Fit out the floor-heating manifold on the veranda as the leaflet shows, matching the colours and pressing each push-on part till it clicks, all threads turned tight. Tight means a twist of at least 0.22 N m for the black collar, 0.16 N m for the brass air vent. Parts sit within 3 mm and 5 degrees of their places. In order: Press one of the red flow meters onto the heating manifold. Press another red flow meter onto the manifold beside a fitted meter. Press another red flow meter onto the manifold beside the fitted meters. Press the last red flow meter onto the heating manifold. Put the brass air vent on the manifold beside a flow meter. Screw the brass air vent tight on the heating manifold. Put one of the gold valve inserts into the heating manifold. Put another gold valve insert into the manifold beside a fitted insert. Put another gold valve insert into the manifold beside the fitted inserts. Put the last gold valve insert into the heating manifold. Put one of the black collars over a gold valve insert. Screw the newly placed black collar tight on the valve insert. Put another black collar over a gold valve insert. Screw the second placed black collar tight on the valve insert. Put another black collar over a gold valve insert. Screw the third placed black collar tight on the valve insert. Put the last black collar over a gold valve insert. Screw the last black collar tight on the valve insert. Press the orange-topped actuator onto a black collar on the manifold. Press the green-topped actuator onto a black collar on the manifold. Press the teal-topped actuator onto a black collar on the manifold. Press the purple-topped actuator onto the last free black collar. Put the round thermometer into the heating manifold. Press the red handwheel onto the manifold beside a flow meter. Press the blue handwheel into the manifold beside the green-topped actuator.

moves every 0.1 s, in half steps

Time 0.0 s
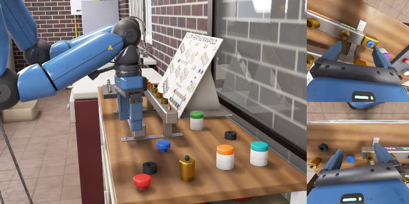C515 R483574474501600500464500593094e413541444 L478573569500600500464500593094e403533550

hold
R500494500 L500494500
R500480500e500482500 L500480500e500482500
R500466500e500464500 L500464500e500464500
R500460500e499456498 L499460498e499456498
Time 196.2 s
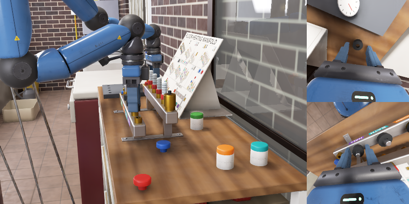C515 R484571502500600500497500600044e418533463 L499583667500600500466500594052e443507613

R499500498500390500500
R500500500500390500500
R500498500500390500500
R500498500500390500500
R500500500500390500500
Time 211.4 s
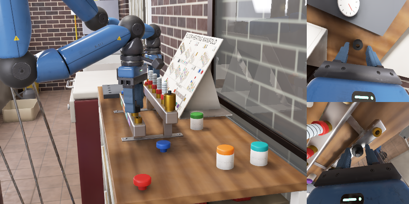C515 R484572502500600500470500405044e417533463 L499583667500600500466500594052e443507613

R499498498500390500500
R500498500500396500460
R500500500500434500460
R500500500500476500460
hold
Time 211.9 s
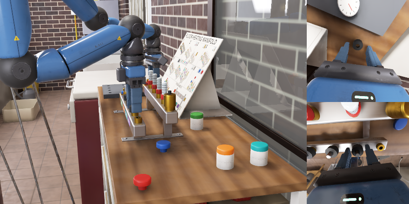C515 R484571502500600500530500405040e417533463 L499583667500600500466500594052e443507613

hold
R499500498500500500466
hold
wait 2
R500500497500546500500
R500500497500592500500
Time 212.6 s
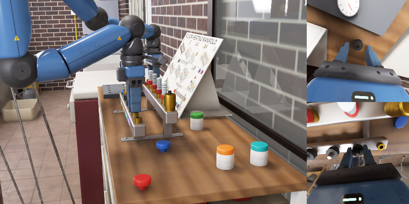C515 R484571502500600500517500402033e417533463 L499584667500600500466500594052e443507613

R500500497500608500500
R500500497500608500500
R500500497500610500500
R500500497500610500500
R500500497500610500500
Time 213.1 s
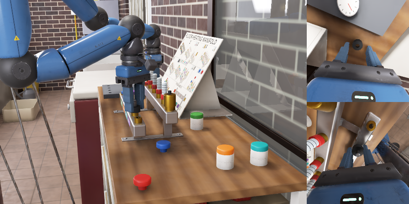C515 R484571502500600500426500433033e417533463 L499584667500600500466500594052e443507613

R499500496500610500500
R499500496500610500500
R499500496500610500500
R499500496500610500500
R499500496500610500500
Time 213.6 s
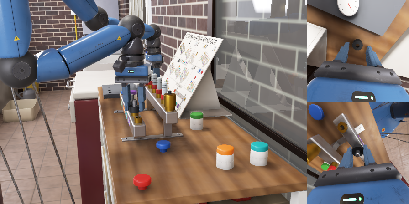C515 R485572502500600500404500529033e417533463 L499584667500600500466500594052e443507613

R498500497500610500500
R498500497500610500500
R498500497501608502500
R498500497501608502500
R498500497501610502500
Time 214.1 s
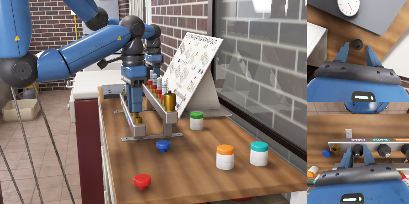C515 R485572502500600500475501597033e417533463 L499584667500600500466500594052e443507613

R498500497501610502500
R496500498501610502500
R496500498502606499500
R496500498502588499500
R496500498502566499500
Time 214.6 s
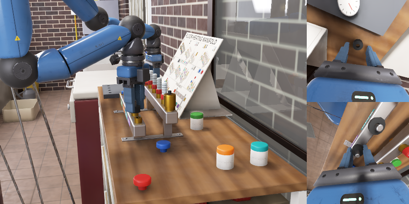C515 R485572502500600499565501576033e418533463 L499584667500600500466500594052e443507613

R496500498502546499500
R497500500502532499500
R497500500502520499500
hold
hold
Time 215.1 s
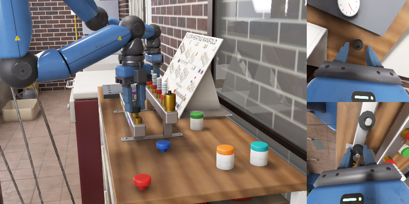C515 R485572502500600499582500558033e418533463 L499584667500600500466500594052e443507613

R497500500502502499515 L499510498
L499522498
L499524498
L499520498500500500460
L500514500500500500460
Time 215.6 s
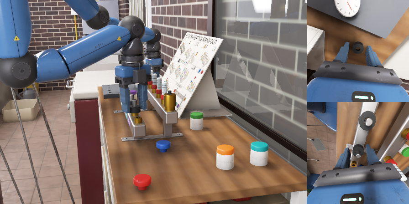C515 R484572502500600500582500557048e417533463 L499589667500600500466500594052e444506614

L500510500500500500460
L500506500
L500502500500500500462
hold
hold
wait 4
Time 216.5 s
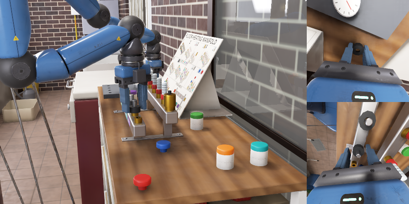C515 R484572502501600500582500557048e417533463 L499590667500600500466500594033e445505615

R500486500 L499484496
R502474496 L497468487502500499500
R511480479496496498500 L491464462
R519492460492492496500 L485466435500500497500
R524492443491484495500 L480466412500500497500
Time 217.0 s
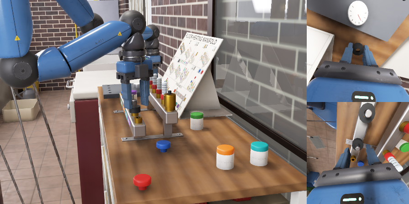C515 R486568499501600498581500559048e418533463 L498584661501600501466500594033e438515605

R526488432491476492510 L477468399500500497500
R520488431492470493500 L476470394500500497500
R515490435494466495500 L476472394500500497500
R518494435496464495500 L477474396500500497500
R524496436498464497500 L476474397500500497500
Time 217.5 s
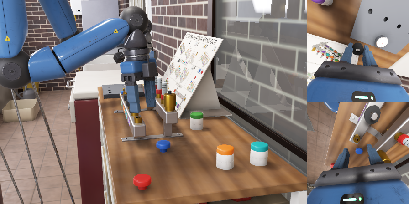C515 R492565479509599493560500580058e414533462 L491575632505600503465499594033e423527586

R536500439498464497500 L477472396499502496500
R549504442496464495500 L477472396499502496500
R561512445496464495500 L477472396500500497500
R569516449498466494500 L477472396502500496500
R576518451497466492500 L477472396501500494500
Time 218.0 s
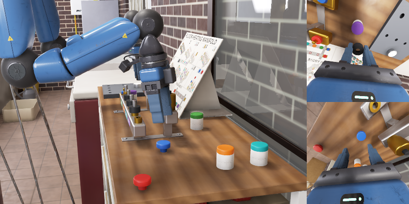C515 R507568464515599496530500595058e421533463 L484567604509600504466499594033e408532573

R579518451497464492500 L476474394499500496500
R580518450498464491500 L476474394499500496500
R583516451498466491500 L477474396501502494500
R584516452499466493500 L477478396
R580514456499468493500 L479482398500500497500
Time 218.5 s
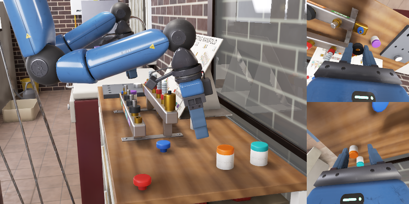C515 R529573450522598501498500600058e438530460 L478560575513599505466499594033e397533569

R566510464499474493500 L482490408500500500500
R548508473501480494500 L484500421498500504500
R526504485 L488510449495498506500
L494516472495498506500
R500498503499498498500 L496516488
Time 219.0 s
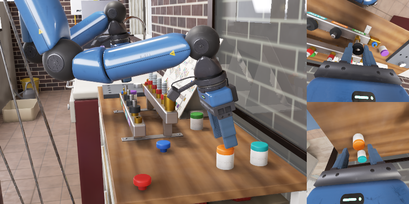C515 R540575443525597505483500599058e447527457 L474560558510599504465500594033e396533569

L499510496
R498498501500500500500
R500498500
hold
hold
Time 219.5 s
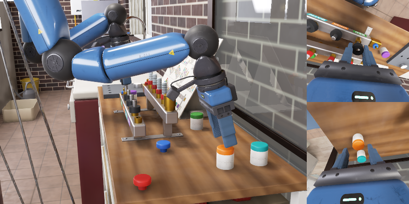C515 R540575443525597504482500598058e447528457 L474562557510599504465500594033e395533569

hold
L498502501498500504500
L498504501496500508500
R500500500 L500508500497500510500
L500514500498500507500
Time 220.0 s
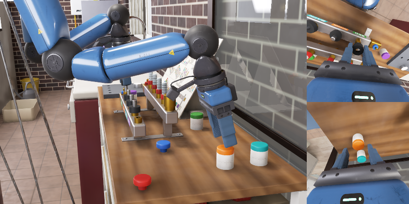C515 R540575443525597504482500598058e447528457 L474563557505600502465500594033e398533569

L500520500498500507500
L500524500497500510500
L500524500
L498524501
L497518500
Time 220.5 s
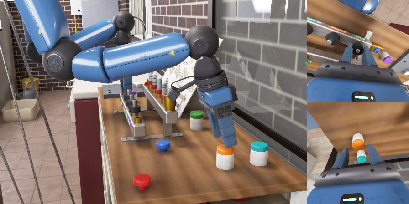C515 R540575443525597504482500598058e447527457 L474569557500600500465499594033e399533569

L499512498
L499512498
hold
hold
L497512500498518501500
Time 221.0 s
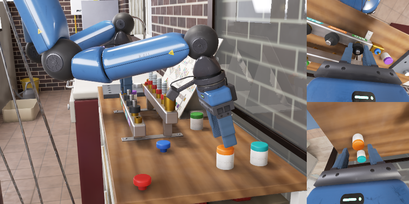C515 R540575443525597504482500598058e447527457 L474570557500600500465500594033e398533569

L496510498498534501500
L499504498500538500500
L499502498500538500500
L499502498500540500500
L499502498500540500500
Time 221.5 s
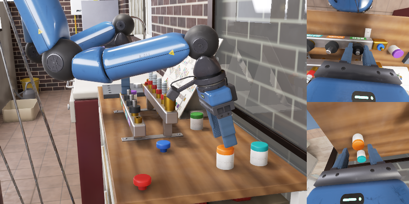C515 R540575444525597504482500598058e447528457 L474571557500600500499500600032e398533569

L499502498500538500500
L499502498500536500500
L499502498500524500500
hold
hold
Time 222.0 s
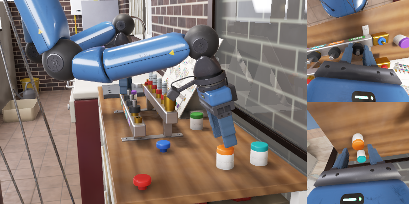C515 R540575443525597504482500598058e447527457 L474571557500600500523500597032e398533569

L499502498500546500500
L499502498502590499500
L499502498502606499500
L499502498500608500500
L499502498499608498500
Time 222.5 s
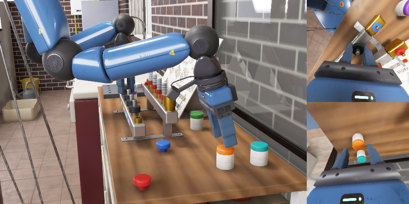C515 R540575444525597504482500598058e447527457 L474571558499600500582500557032e398533569

L498502497499608498500
L498502497500608497500
L498502497499608498500
L498502497499608498500
L498502497499608498500
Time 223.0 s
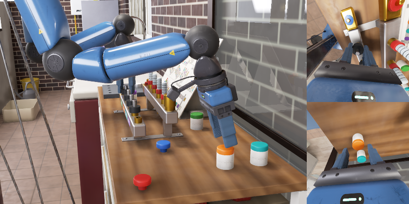C515 R540575444525597504482500598058e447527457 L474571558500600501592500461032e398533569

L498502497499608498500
L498502497499608498500
L498502497499608498500
L496502498497600500512
L496502498498566501500
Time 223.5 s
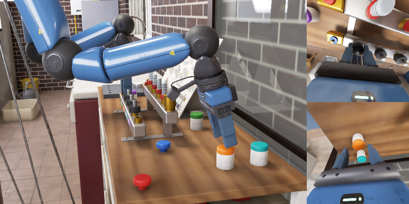C515 R540575443525597504482500598058e447528457 L475571558500600501527500404032e398533569

L496502498500522500500
L496502498497462500500
L499500498497414500500
L500498500500394500500
L500498500500390500500
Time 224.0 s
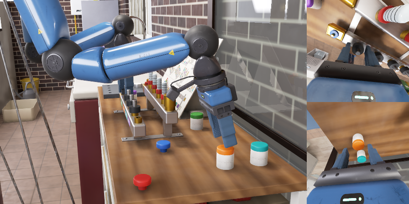C515 R540575443525597504482500598058e447528457 L474571557500600500557500418044e397533569

L500498500500390500500
L500500500500390500500
L500500500500390500500
L500500500500390500500
L500498500500390500500
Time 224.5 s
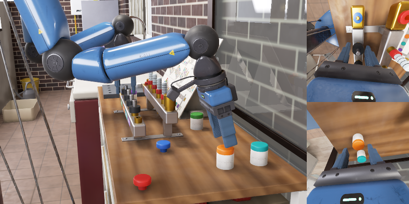C515 R540575443525597504482500598058e447527457 L474571557501600500600499508044e397533569

L500498500500390500500
L500500500498390501500
L500500500498390501500
L500500500500390500500
L500500500500390500500
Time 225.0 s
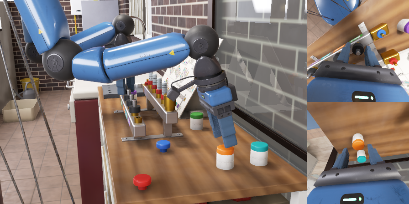C515 R540575443525597504482500598058e447527457 L474571557500600500543500590044e398533569

L500500500500390500500
L500498500500390500500
L500498500500390500500
L500500500500390500500
L500500500498390501500
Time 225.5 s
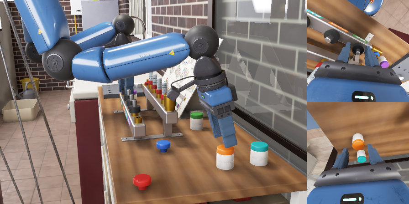C515 R540575443525597504482500598058e447528457 L474571557500600500444500583044e398533569

L500500500500390500500
L500500500500390500500
L499500498500390500500
L498498501500390500500
L498498501500390500500
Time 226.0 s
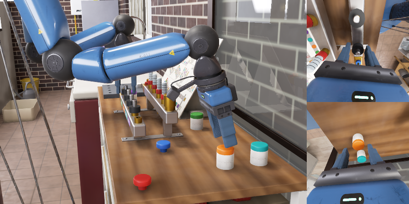C515 R540575443525597504482500598058e447528457 L474571557500600500400500493044e398533569

L500500500500390500500
L500500500500390500500
L500498500500390500500
L500498500500396500460
L500500500500434500460
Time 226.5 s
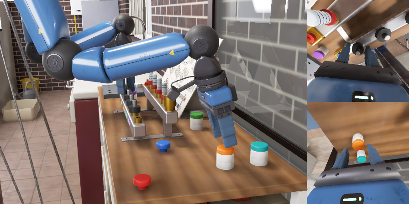C515 R540575443525597504482500598058e447527457 L474571557500600500454500411044e398533569

L500500500500476500460
hold
L500500500500500500460
hold
hold
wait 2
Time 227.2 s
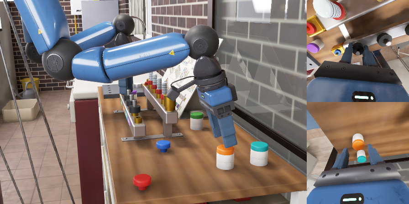C515 R540575443525597504482500598058e447527457 L474571557500600500464500407032e398533569

L500500500500546500500
L500500500500592500500
L500500500500608500500
L500500500499610498500
L500500500499610498500
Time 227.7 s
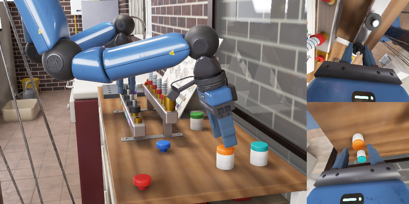C515 R540575443525597504482500598058e447528457 L474571557500600500406500466032e398533569

L500500500500610500500
L500500500500610500500
L500500500499610498500
L500500500499610498500
L500500500500610500500
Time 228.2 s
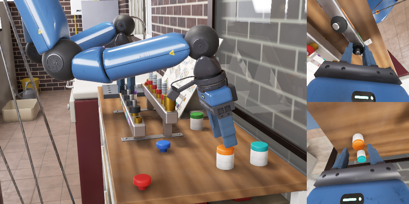C515 R540575443525597504482500598058e447527457 L474571557499600500423499564032e398533569

L500500500500610500500
L500500500499610498500
L500500500500610500500
L500500500500610500500
L500500500499610498500
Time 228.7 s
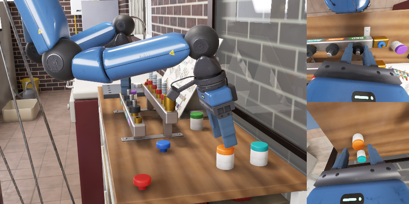C515 R540575443525597504482500598058e447527457 L474571557500600501516499599032e398533569

L500500500500610500500
L500500500500610500500
L500500500498610501500
L500500500500610500500
L500500500500610500500
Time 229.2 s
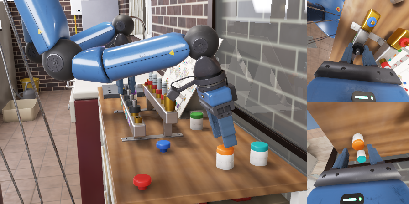C515 R540575443525597504482500598058e447528457 L474571557500600501593499536032e398533569

L500500500498610501500
L500500500500610500500
L500500500500610500500
L500500500500610500500
L500500500500610500500
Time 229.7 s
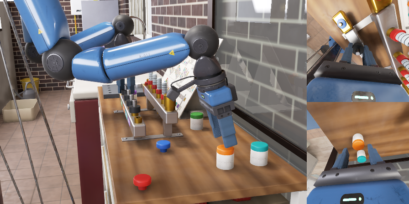C515 R540575443525597504482500598058e447527457 L474571557501600500578500437032e398533569

L500500500500610500500
L500500500500610500500
L500500500500602500512
L500500500500566500500
L500500500500520500500
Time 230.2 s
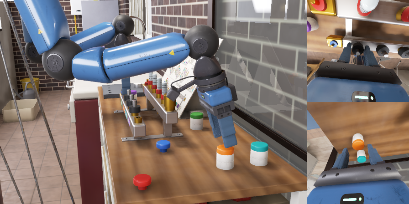C515 R540575443525597504482500598058e447528457 L474571557500600500509500400044e398533569

L500500500500462500500
L500500500500414500500
L500498500500394500500
L500498500500390500500
L500500500501390502500
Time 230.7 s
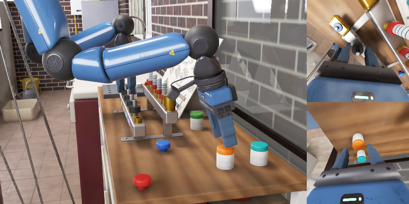C515 R540575443525597504482500598058e447527457 L474571557501600500580500440044e398533569

L499500498501390502500
L499500498500390500500
L498500501500390500500
L498500501500390500500
L500500500500390500500
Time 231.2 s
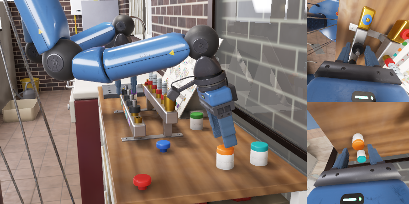C515 R540575443525597504482500598058e447528457 L474571557500600501592500539044e398533569

L500500500500390500500
L500498500500390500500
L500498500500390500500
L500500500500390500500
L500500500500390500500
